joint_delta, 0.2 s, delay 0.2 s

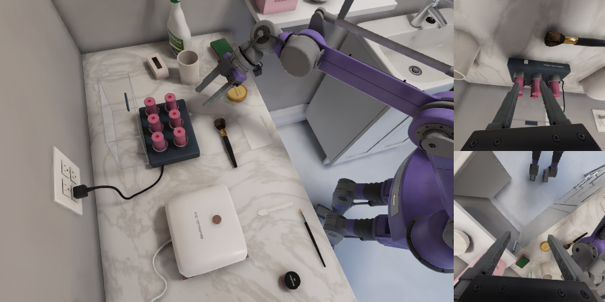R joints -8 22 49 -1 82 8, 477 -111 324, 0 0 -100, 0 100 0, 80. L joints -11 43 86 -43 62 82, 733 168 117, 49 50 -72, -80 59 -14, 43. Torso joints 287. Camera 479 592 724, 16 -43 -89, -89 -46 6

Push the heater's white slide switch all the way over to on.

R500501500500500500500 L496546513490499532535
